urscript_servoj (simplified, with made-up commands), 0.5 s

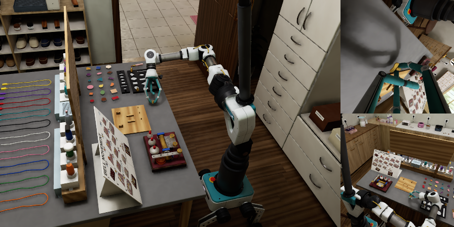R joints 118 104 -113 94 -44 84 75, 423 -412 30, 12 76 -64, -2 64 76, 37, tips 0 53 154, 11 4 198, -10 3 199. Torso joints 176. Base. Camera 758 982 1228, -23 -71 -67, -96 26 6
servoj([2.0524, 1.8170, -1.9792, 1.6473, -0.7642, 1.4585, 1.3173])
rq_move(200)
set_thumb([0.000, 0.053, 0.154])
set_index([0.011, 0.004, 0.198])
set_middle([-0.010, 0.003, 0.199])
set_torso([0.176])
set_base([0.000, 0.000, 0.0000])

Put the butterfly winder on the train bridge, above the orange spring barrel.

servoj([2.1784, 1.7774, -1.7913, 2.1627, -1.1936, 1.2563, 1.6771])
rq_move(221)
set_index([0.002, 0.002, 0.196])
set_middle([-0.002, 0.002, 0.196])
set_torso([0.178])
